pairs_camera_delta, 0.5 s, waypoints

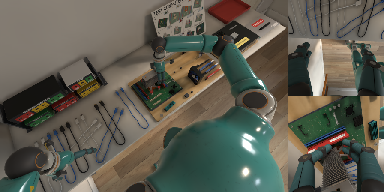R 91 -104 842, 10 57 81, 27 77 -58, 27, tips 0 -20 144, 12 24 147, -12 24 147. L -260 255 535, 5 43 90, 81 -54 21, 126, tips 0 75 145, 12 -74 147, -12 -74 147. Base. Camera 795, -5 -43 -90

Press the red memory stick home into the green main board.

R: position x=+4 y=+0 z=-6 rotation rx=-1.7 ry=+1.0 rz=-0.4 grip=+22 thumb thumb_x=+0 thumb_y=-22 thumb_z=+6 index index_x=+0 index_y=+0 index_z=+0 middle middle_x=+0 middle_y=+0 middle_z=+0 | L: position x=+0 y=-2 z=+0 | base forward=+0 left=+0 turn_left=+0.0
